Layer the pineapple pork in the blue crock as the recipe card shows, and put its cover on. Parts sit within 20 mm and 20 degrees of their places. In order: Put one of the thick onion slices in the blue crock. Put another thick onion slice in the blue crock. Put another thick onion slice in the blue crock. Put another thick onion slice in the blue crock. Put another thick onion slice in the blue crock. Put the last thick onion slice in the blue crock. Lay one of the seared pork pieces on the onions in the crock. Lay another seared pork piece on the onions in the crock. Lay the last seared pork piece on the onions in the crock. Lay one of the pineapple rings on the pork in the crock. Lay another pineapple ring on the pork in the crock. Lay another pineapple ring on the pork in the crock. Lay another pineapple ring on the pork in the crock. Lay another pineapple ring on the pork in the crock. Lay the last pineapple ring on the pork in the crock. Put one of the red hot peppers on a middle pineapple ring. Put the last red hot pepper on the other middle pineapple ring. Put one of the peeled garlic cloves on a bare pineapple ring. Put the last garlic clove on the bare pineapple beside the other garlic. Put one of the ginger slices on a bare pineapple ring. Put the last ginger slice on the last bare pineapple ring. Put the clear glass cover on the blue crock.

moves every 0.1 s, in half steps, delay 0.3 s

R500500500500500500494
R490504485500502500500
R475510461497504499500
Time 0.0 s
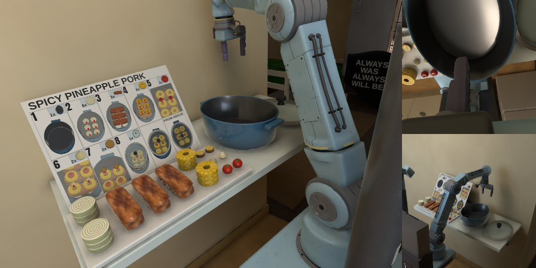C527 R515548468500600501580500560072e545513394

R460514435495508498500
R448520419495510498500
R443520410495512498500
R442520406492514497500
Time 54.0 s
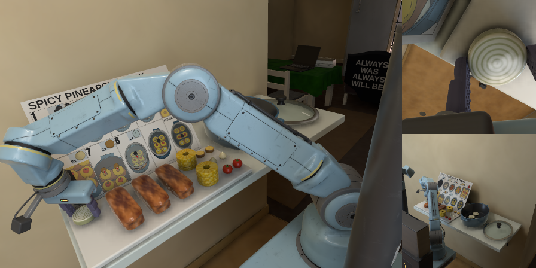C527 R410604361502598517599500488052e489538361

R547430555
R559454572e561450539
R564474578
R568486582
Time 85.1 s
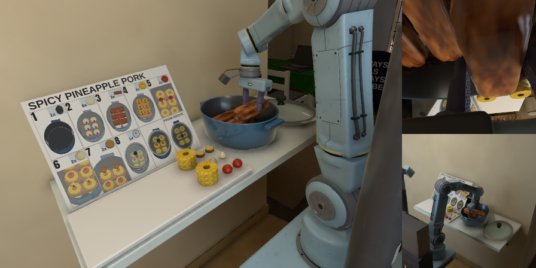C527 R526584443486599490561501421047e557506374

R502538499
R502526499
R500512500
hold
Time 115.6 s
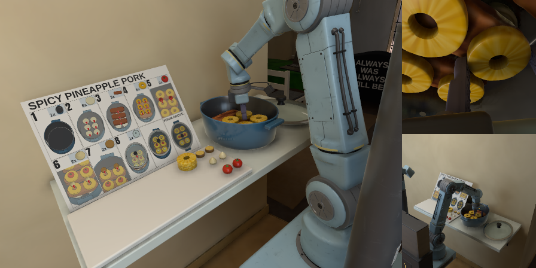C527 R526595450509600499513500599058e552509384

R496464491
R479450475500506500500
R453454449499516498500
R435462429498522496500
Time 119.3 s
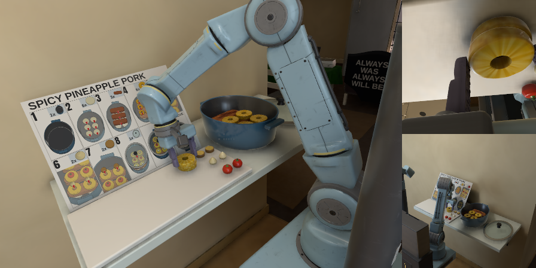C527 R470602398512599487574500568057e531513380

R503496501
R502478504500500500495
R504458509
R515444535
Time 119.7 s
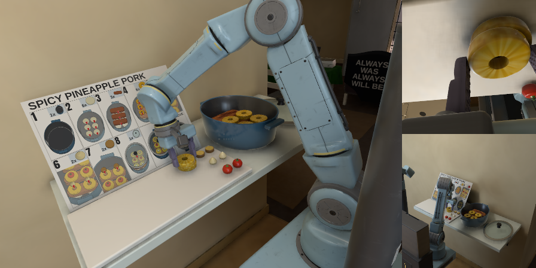C527 R470602398512598487574500568055e531513380

R528438562
R536442580
R538452588
R540458592
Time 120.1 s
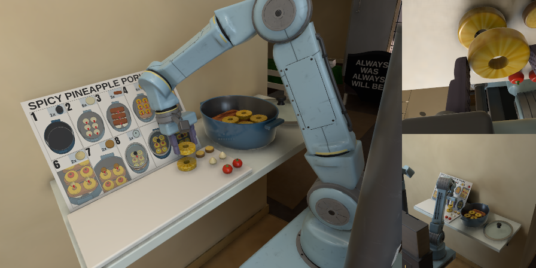C527 R472592403511599487574500568054e535511379

R540460592
R541466595
R543476599
R545490598
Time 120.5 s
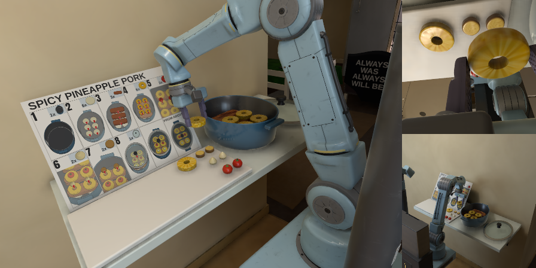C527 R482581422512598487574500568054e539511382

R544502596
R539510586
R529512566
R516508537
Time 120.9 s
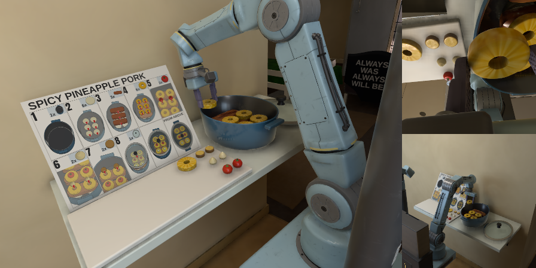C527 R492577443512598487573500568054e540513389

hold
R499500498
hold
R500504500
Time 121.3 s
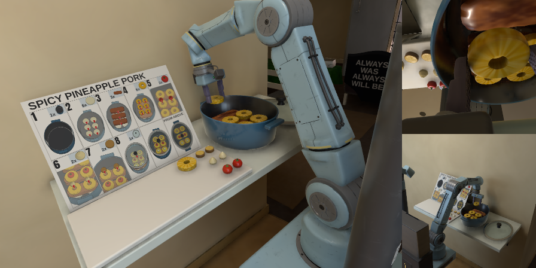C527 R498579455512598487574500568054e540516397

R500526500
R502550499
R499560498
R499556498
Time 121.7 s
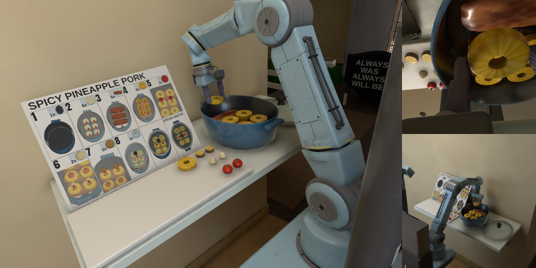C527 R498580455512599488574500568054e540516397

R500546500
R502528499
R500512500
hold
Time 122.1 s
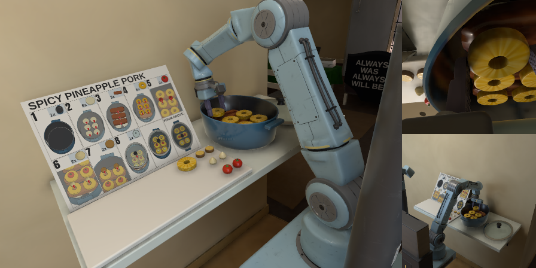C527 R498593455512598487573500568054e539517399

R500500500
hold
R500500500500500500511
R500500500
hold
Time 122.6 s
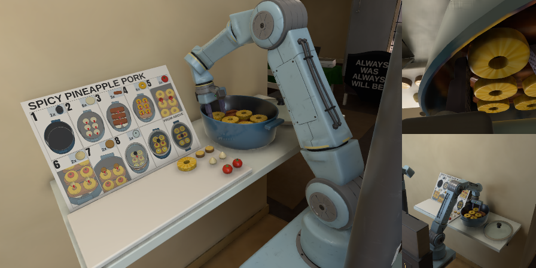C527 R498595455512598487574500568054e538517400

hold
R500496500
R497476499500502500500
R495450494500504500500
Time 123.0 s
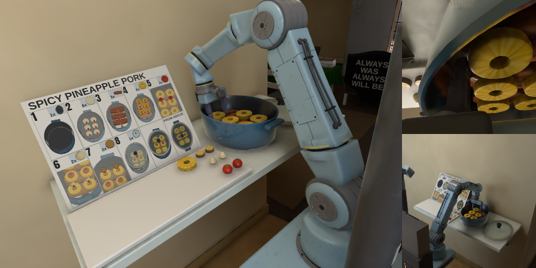C527 R498595455512598487574500568066e538517400

R488426479501514502500
R480416463503524501500
R470426441503532501500
R459450424503534501500
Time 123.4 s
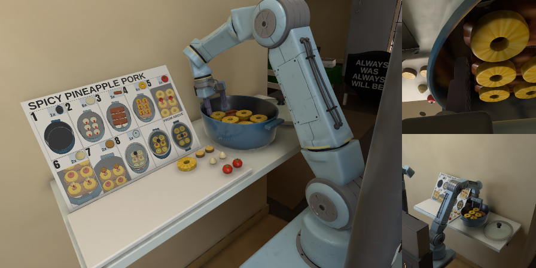C527 R497587454511599487575500566066e539517399

R455474415503536501500
R457496414503536501500
R458514418503536501500
R457526421503536501500
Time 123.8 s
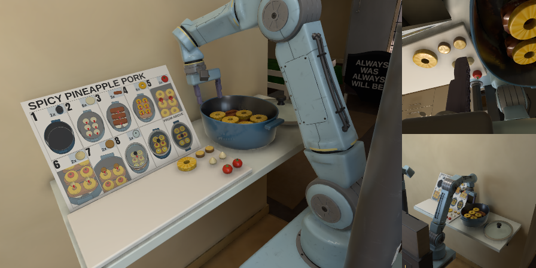C527 R489573440507599488589499546066e540512389

R457536419503538501500
R457542419503536501500
R458544418504534500500
R458544418504534500500
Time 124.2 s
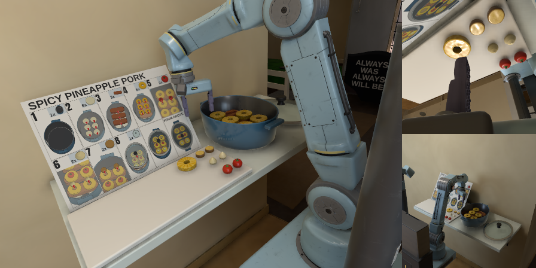C527 R479577422503599489598499519066e541510380

R463538427503528501500
R471530445501518502500
R483516470501510502500
R495506489
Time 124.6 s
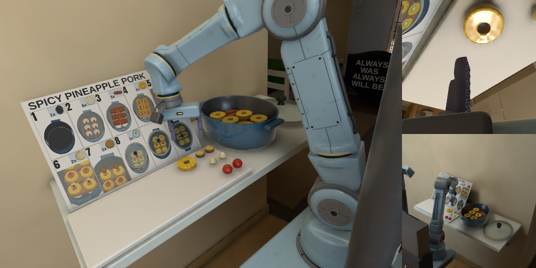C527 R469587405500600491600499494066e539509375

hold
hold
R502522513
R505546524
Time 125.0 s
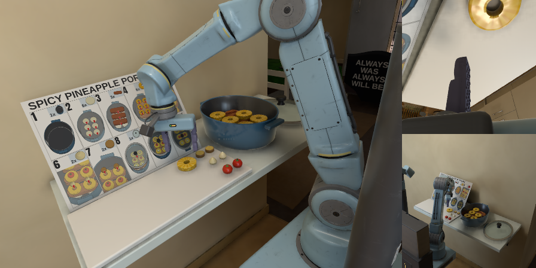C527 R466590399499600492599500487066e537510373

R506560526
R505558520
R503546510
R501532502
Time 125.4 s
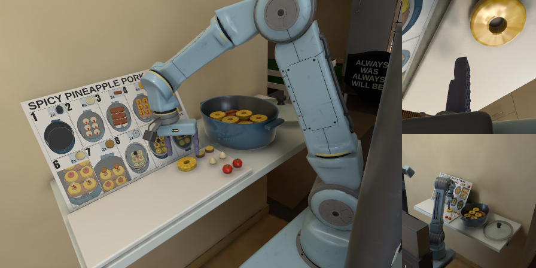C527 R467597402499600492599500487066e535510375

R500516500
hold
hold
hold
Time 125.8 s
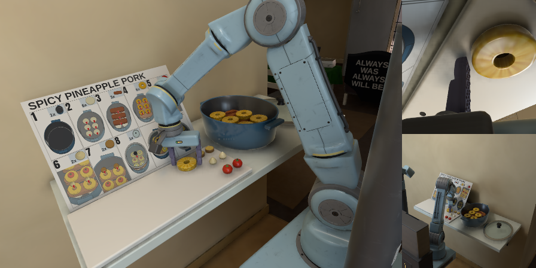C527 R467606404499600492599500487066e531512379

R500498500500500500485
hold
hold
hold
hold
